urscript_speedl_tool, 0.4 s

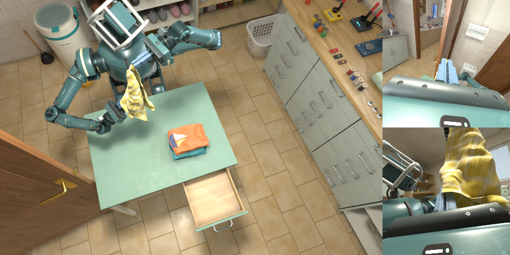R -304 1014 601, 65 -55 52, 62 -1 -79, 3. L -202 737 579, -78 14 -61, -61 0 79, 3. Base. Camera 2184, 0 92 40, 100 0 0

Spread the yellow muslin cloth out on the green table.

speedl(in_tool([0.036, 0.007, -0.058, -0.19, -0.33, -0.10]), a=5) # right
rq_move(255) # right
speedl(in_tool([-0.034, -0.027, 0.003, -0.04, -0.11, 0.01]), a=5) # left
rq_move(243) # left
set_base([0.000, 0.000, 0.000])
